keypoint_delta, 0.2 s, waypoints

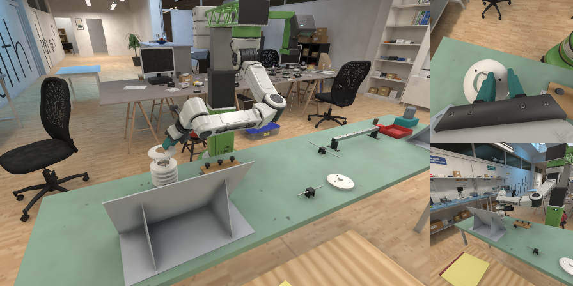R -190 418 805, -55 76 33, 58 7 81, 29. Base. Camera 616, 0 45 89, 100 0 0

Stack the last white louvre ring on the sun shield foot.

R500517500516502523483498477 B500500500
